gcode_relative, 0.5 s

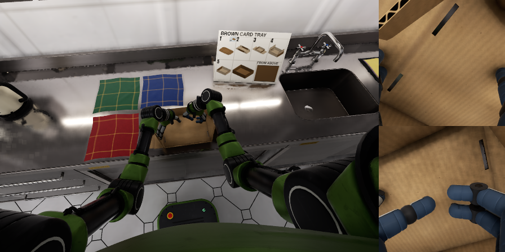R 588 -114 33, 2 -1 -100, -28 -96 0, 13, tips 0 -16 129, 12 14 131, -12 14 131. L 567 34 17, 0 0 -100, 57 -82 0, 126, tips 0 75 146, 12 -74 147, -12 -74 147. Base. Camera 97 -11 873, 48 -7 -88, -15 -99 0

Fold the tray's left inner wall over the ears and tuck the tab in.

T1 G91 G1 X-0.1 Y0.3 Z-14.9 A-0.1 B1.0 C1.4 S12.7
T2 M100 (middle) 0.0 1.1 0.0
